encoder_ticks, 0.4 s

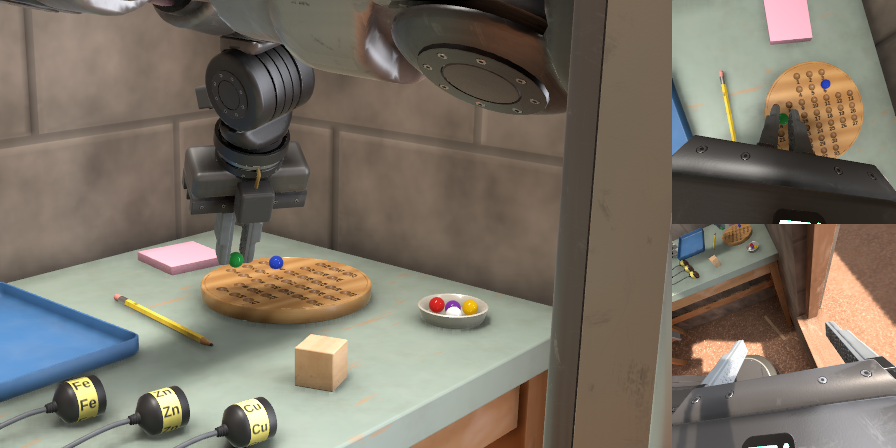R joints 84 38 -67 119 -60 4 -87, 491 -44 221, 13 75 -65, 99 -16 0, 110. L joints 57 96 -68 97 -64 -23 -31, 363 753 62, 24 42 -87, 87 -50 0, 13. Torso joints 714. Camera -341 14 360, 73 63 -26, 65 -76 1
3005,2475,1282,3404,1371,2089,1061,110,2692,3144,1270,3157,1324,1781,1700,13,714

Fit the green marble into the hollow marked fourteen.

3006,2475,1282,3404,1371,2090,1062,110,2708,3149,1246,3167,1329,1781,1705,0,714
